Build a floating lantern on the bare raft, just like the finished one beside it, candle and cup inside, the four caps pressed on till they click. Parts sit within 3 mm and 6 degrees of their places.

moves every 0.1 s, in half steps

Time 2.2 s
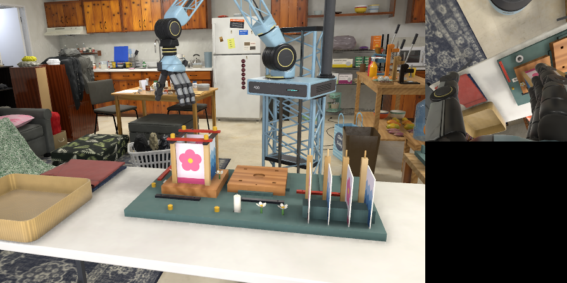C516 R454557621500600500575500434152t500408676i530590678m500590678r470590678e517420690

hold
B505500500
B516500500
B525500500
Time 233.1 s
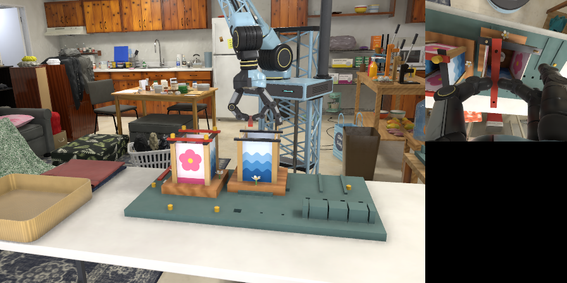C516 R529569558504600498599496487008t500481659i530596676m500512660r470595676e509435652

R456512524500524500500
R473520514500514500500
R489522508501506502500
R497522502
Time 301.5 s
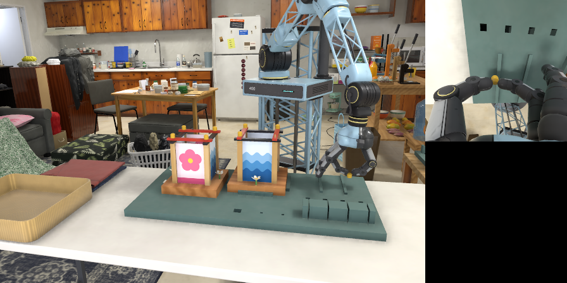C516 R613613538493600502403493523008t500481658i530600673m500513660r470600674e597456607

R478426501
R461416501
R447410501
R431408500
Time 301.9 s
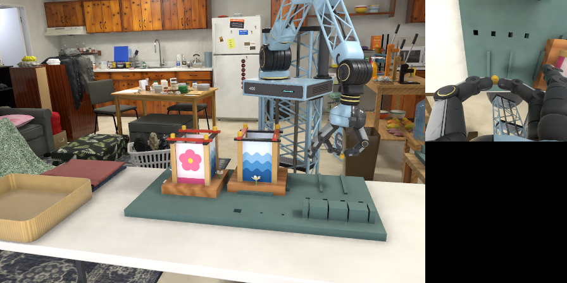C516 R604595538493600501403493523008t500481658i530600673m500513660r470600674e590444614

R421410500
R417416501
R414424500
R414436500
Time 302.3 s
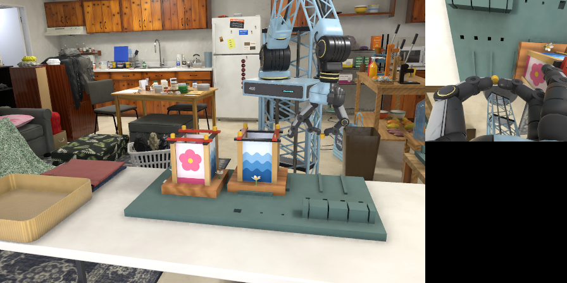C516 R586577539493600501403493523008t500481658i530600673m500513660r470600674e579433624

R414450500
R416462499498500501500e455482520
R417478501
R415490502
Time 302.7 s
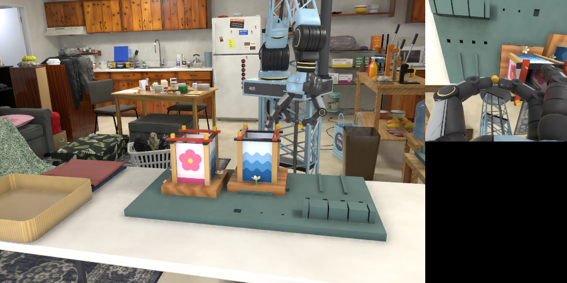C516 R569570539493600500403493523008t500481658i530600673m500513660r470600674e570429629

R420502501501500502500
R424510501
R436514500
R451514501
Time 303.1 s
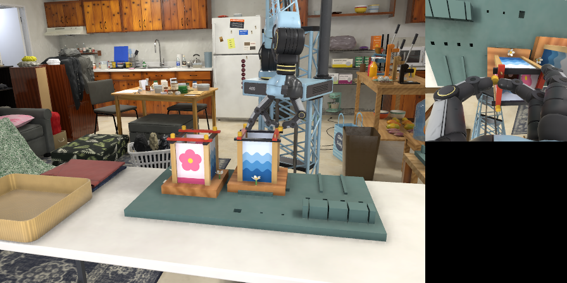C516 R552572539492600501403492523008t500481658i530600673m500513660r470600674e563430628

R468512501
R483508500
R493504500
hold
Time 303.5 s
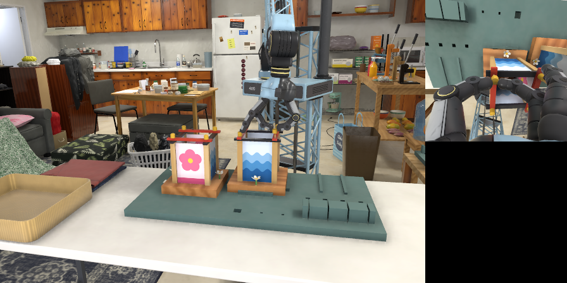C516 R548574539492600501403492523008t500481658i530600673m500513660r470600674e561431627

hold
R503504500
R501506502499500498500
R501510502
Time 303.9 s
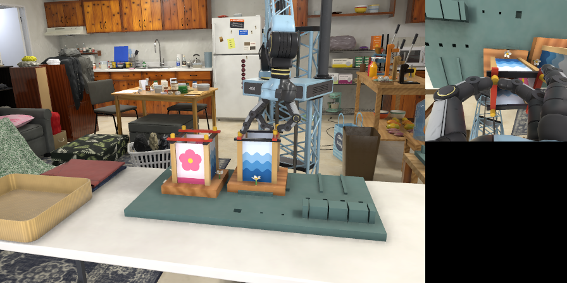C516 R549575539493600500403493523008t500481658i530600673m500513660r470600674e561431627

R498512501
R500510500
R500506500
hold
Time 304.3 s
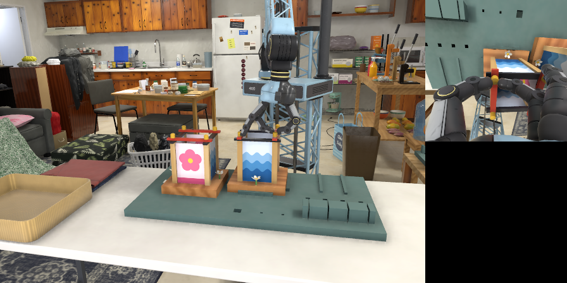C516 R549577539493600500403493523008t500481658i530600673m500513660r470600674e560432626

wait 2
R500502500t500506497i500503499m500490495r500503498
R500504500t500512494m500482489
R500506500t500516491i500499500m500476484r500500499
R501508502i500496502r500496502
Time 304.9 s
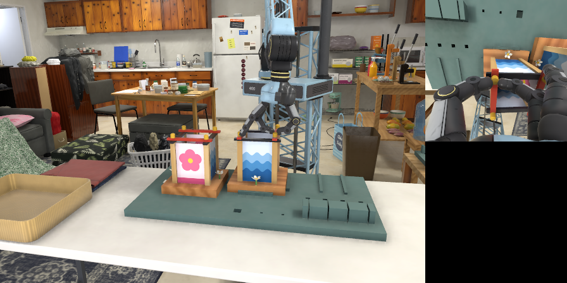C516 R549577539493600500403493523008t500482658i530602673m500513660r470602672e560432626

R501512502t500517490i500495502m500475483r500494503
R498516501t500516490i500495502m500476484
R498516501t500514492i500497502m500479488
R498516501t500512494i500501500m500482491r500501500
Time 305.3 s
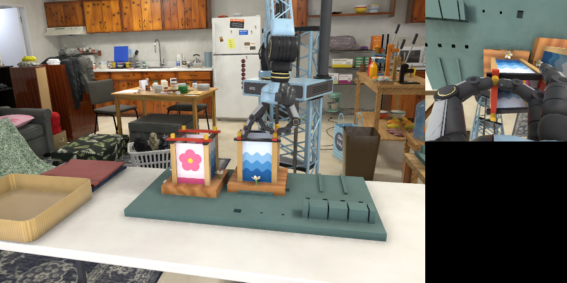C516 R549577539493600500403493523008t500482658i530597675m500513659r470597675e560432626

R500518503t500509495i500504498m500485493r500504498
Rt500507496i500506497m500489495r500506497
Rt500505498i500508495m500492498r500508495
R498516501t500503499i500510494m500495499r500510494
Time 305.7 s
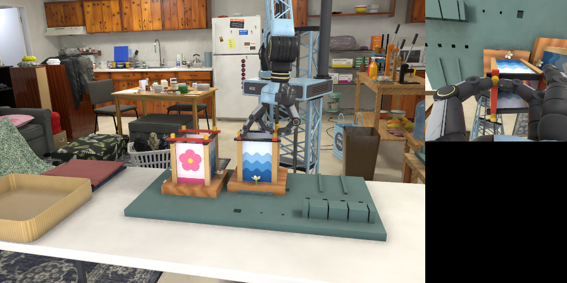C516 R549578539493600500403493523008t500481657i530604672m500513658r470604671e560432626

Ri500510494r500510494
R500508503i500509495r500509495
R500502503i500504497m500496500r500504497
R498500501t500501500i500497501m500498500r500497501
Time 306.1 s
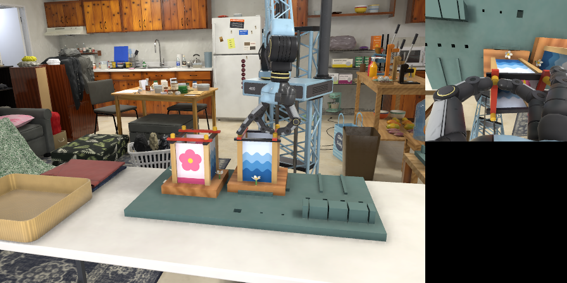C516 R549577539493600500403493523008t500481657i530613666m500513659r470613666e560432626

Rt500500499i500494503m500500499r500494503
Rt500499499m500501499
Rt500498500
Ri500499501m500502500r500499501
Rt500496500m500504500
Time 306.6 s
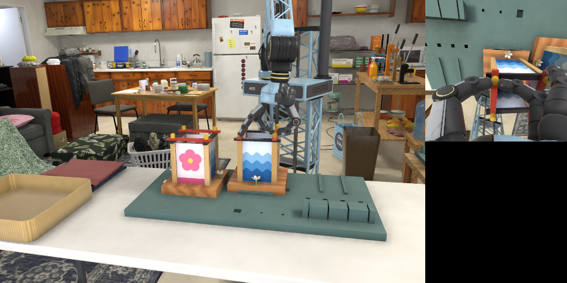C516 R549578539493600500403493523010t500480657i530608669m500513658r470608669e560432626

Rt500493501i500505497m500510501r500505497
Rt500491501i500510493m500515501r500510493
Rt500494501i500513491m500515502r500513491
Rm500508501
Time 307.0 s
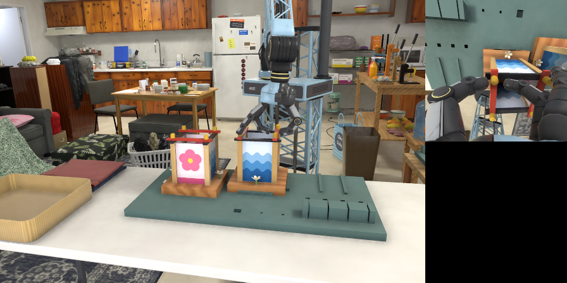C516 R549578539493600500403493523028t500474658i530614665m500525659r470614665e560432626

Ri500507494m500500501r500507494
Ri500504496r500504496
Ri500503497r500503497
hold
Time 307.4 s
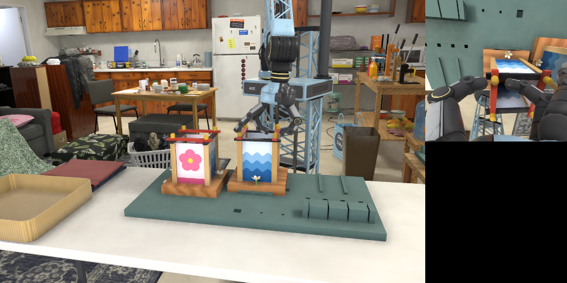C516 R549578539493600500403493523033t500471658i530624657m500527660r470624657e560432626

Rm500499500
Ri500501500r500501500
hold
R501492502
R501482502t500498500m500502500
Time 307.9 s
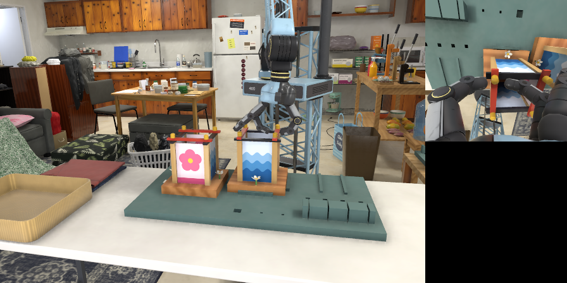C516 R549577540493600500403493523032t500471658i530625657m500527660r470625657e561432626

R502466506t500495500m500505500
R501454512t500491501m500509501
R500440524t500489507m500511507
R501428539t500488512m500512512
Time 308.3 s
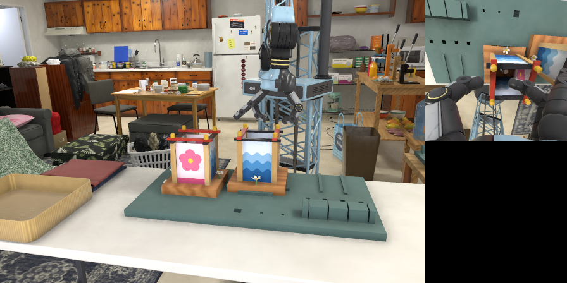C516 R549568542493600500403493523047t500464660i530625657m500535662r470625657e562426632

R504422556t500488515m500510514
R505424568t500488512m500508510e503448579
R504432571t500491507m500508506
R503444569m500505503
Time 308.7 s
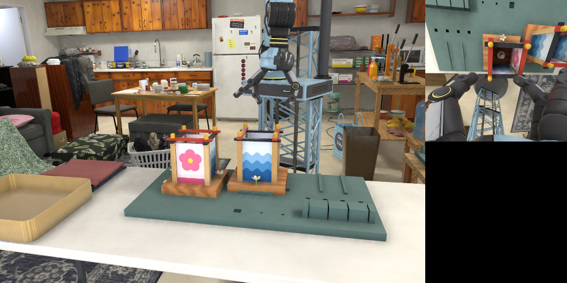C516 R550550558493600499403493523078t500448676i530625657m500549677r470625657e563415650

R505458558
R504470546
R501482532
R500488517
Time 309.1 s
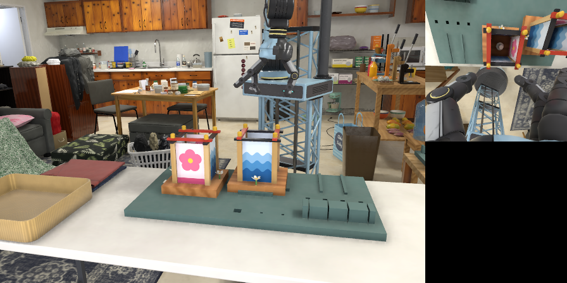C516 R551544567493600500403493523080t500447676i530625657m500551678r470625657e565409661

R500494507
hold
hold
hold
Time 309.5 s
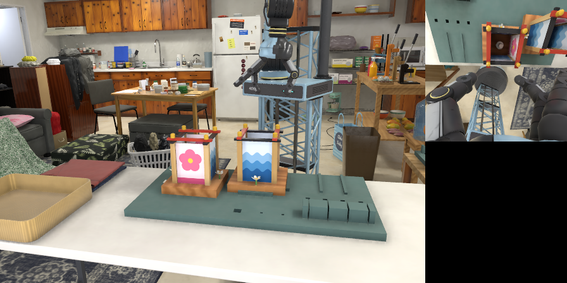C516 R551543567493600500403493523080t500447676i530625657m500551678r470625657e565409662

hold
hold
hold
hold
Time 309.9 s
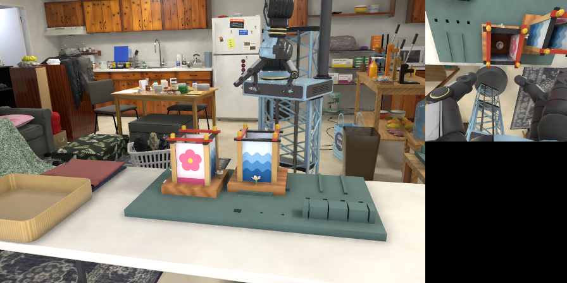C516 R551543567493600500403493523080t500447676i530625657m500551678r470625657e565409662

hold
hold
hold
hold
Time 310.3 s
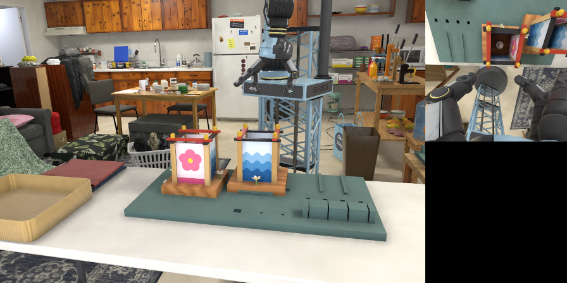C516 R551543567493600500403493523080t500447676i530625657m500551678r470625657e565409662

done
